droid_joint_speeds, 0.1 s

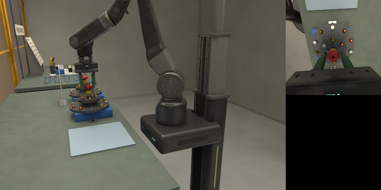R joints 32 27 93 0 60 55, 394 -287 159, 0 0 -100, 100 5 0, 47. Torso joints 480. Base. Camera 503 847 417, -33 -90 -27, -94 34 -2

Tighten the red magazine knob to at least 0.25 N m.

[0.00, 0.01, -0.01, 0.00, 0.00, -2.08, 0.57, 0.000, 0.000, 0.000, 0.00]
